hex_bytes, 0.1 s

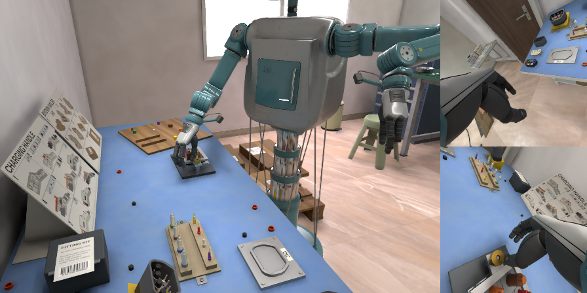R -127 486 1010, 0 100 0, -62 0 -79, 39, tips 12 23 124, 24 77 125, 6 78 126. L 411 307 715, 0 100 0, 23 0 97, 26, tips 15 -18 124, 15 -75 125, 7 -43 74. Base. Camera 554, -1 39 92, 100 2 0

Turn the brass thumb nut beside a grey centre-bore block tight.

8257C280580080080080F8007F07FE800800800800800800800800800800800800BA1800800800800800800800800800800800800
